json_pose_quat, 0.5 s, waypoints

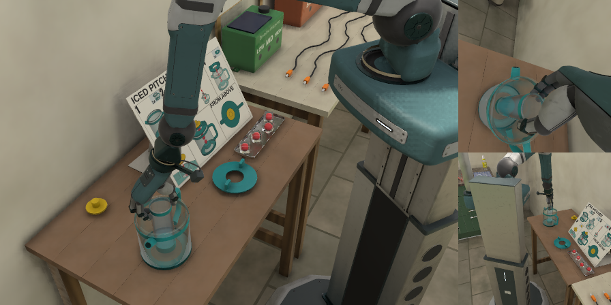R 506 -162 159, -27 -14 -95, 96 -3 -27, 48, tips 15 15 124, 21 78 125, 4 77 124. Base. Camera 679 581 974, -32 -68 -65, -90 43 0
{"arm": {"position": [0.506, -0.162, 0.159], "rotation": [0.045, -0.702, -0.695, 0.149], "gripper": 0.048, "thumb": [0.015, 0.015, 0.124], "index": [0.021, 0.078, 0.125], "middle": [0.004, 0.077, 0.124]}, "base": [0.000, 0.000, 0.000]}

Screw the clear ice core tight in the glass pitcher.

{"arm": {"position": [0.506, -0.165, 0.159], "rotation": [0.166, -0.936, -0.300, -0.076], "gripper": 0.033, "thumb": [0.016, 0.026, 0.123], "index": [0.021, 0.071, 0.124], "middle": [0.004, 0.073, 0.124]}}
